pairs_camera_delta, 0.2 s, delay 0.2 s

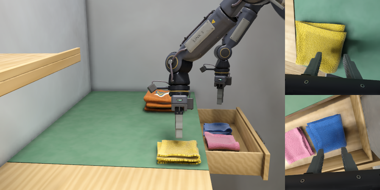R 360 27 1395, -1 98 19, 37 -17 91, 37. L 115 122 957, -1 100 -2, 9 2 100, 46. Base. Camera 1192, -2 -97 -25

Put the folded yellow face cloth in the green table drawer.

R: position x=+0 y=+0 z=+0 | L: position x=-1 y=+30 z=+3 rotation rx=-0.5 ry=+0.0 rz=+0.1 | base forward=+0 left=+0 turn_left=+0.0
